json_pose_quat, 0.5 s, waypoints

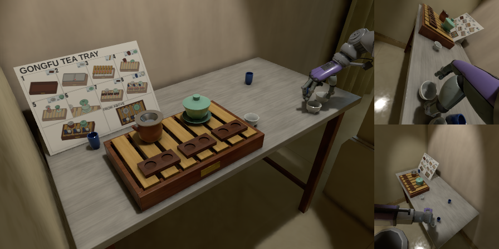R 540 -223 71, 0 0 -100, 62 79 0, 70, tips 15 5 122, 23 90 123, 7 90 123, -9 31 78, -18 33 70. Base. Camera 202 715 575, 62 -53 -58, -66 -75 -3
{"arm": {"position": [0.540, -0.223, 0.071], "rotation": [0.000, 0.326, 0.946, 0.000], "gripper": 0.070, "thumb": [0.015, 0.005, 0.122], "index": [0.023, 0.090, 0.123], "middle": [0.007, 0.090, 0.123], "ring": [-0.009, 0.031, 0.078], "little": [-0.018, 0.033, 0.070]}, "base": [0.000, 0.000, 0.000]}

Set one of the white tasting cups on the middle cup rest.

{"arm": {"position": [0.543, -0.222, 0.034], "rotation": [0.000, 0.319, 0.948, 0.000], "gripper": 0.069, "little": [-0.018, 0.032, 0.071]}}
